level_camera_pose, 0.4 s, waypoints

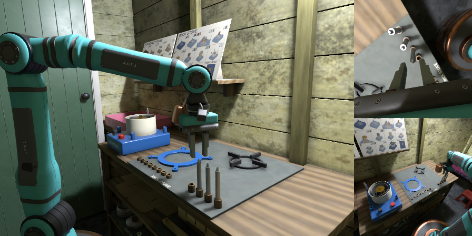R 58 237 675, 0 100 0, -96 0 -26, 29. Camera 391, -1 18 98, 100 4 0
R515559419500600500404500474029

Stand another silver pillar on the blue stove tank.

R515571419
